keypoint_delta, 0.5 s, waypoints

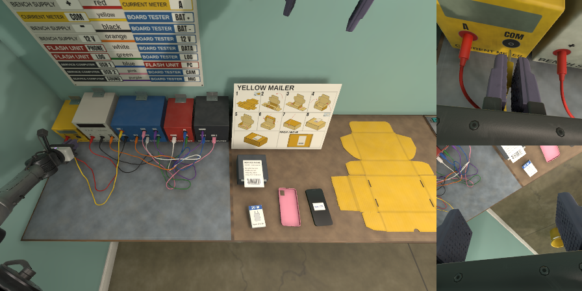R 172 180 355, 0 100 0, 90 0 -43, 94. L -644 761 425, 0 54 84, 100 0 1, 10. Base. Camera 822, 0 88 48, 100 0 0

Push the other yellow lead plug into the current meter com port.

R500500500 L500498520491500502510499502 B500500500
